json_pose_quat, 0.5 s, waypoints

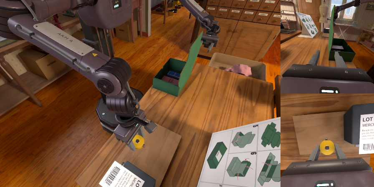R 509 -474 837, 17 0 -98, -1 -100 0, 49. L 569 208 888, -1 -98 -18, -100 1 0, 51. Base. Camera 655 -658 1324, -38 58 -72, 86 51 -4
{"right": {"position": [0.509, -0.474, 0.837], "rotation": [0.001, 0.996, -0.005, 0.087], "gripper": 0.049}, "left": {"position": [0.569, 0.208, 0.888], "rotation": [0.458, 0.539, -0.545, 0.450], "gripper": 0.051}, "base": [0.000, 0.000, 0.000]}

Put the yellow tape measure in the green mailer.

{"right": {"position": [0.459, -0.293, 0.867], "gripper": 0.044}, "left": {"position": [0.569, 0.209, 0.888]}}
